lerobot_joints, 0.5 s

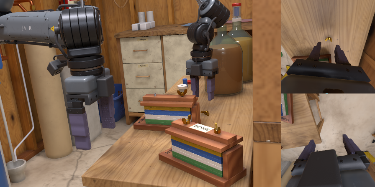R joints -39 -1 6 130 57 -93 -63, 171 -340 872, 0 0 -100, 0 -100 0, 94. L joints 40 41 -89 105 -64 -42 35, 284 176 793, 0 0 -100, 96 -30 0, 46. Torso joints 619. Base. Camera 495 -854 1111, -38 89 -27, 93 36 -10
{"right_j1.pos": -38.7, "right_j2.pos": -1.2, "right_j3.pos": 6.1, "right_j4.pos": 130.5, "right_j5.pos": 57.3, "right_j6.pos": -93.5, "right_j7.pos": -62.7, "right_grip.pos": 100, "left_j1.pos": 40.5, "left_j2.pos": 41.3, "left_j3.pos": -88.6, "left_j4.pos": 104.5, "left_j5.pos": -63.7, "left_j6.pos": -42.4, "left_j7.pos": 35.1, "left_grip.pos": 49, "t1.pos": 619.0, "forward.pos": 0.0, "left.pos": 0.0, "turn_left.pos": 0.0}

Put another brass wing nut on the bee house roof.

{"right_j1.pos": -38.7, "right_j2.pos": -1.2, "right_j3.pos": 6.2, "right_j4.pos": 130.5, "right_j5.pos": 57.3, "right_j6.pos": -93.5, "right_j7.pos": -62.8, "right_grip.pos": 100, "left_j1.pos": 40.2, "left_j2.pos": 40.4, "left_j3.pos": -89.8, "left_j4.pos": 102.3, "left_j5.pos": -61.1, "left_j6.pos": -42.3, "left_j7.pos": 28.7, "left_grip.pos": 49, "t1.pos": 618.9, "forward.pos": 0.1, "left.pos": 0.0, "turn_left.pos": 0.0}
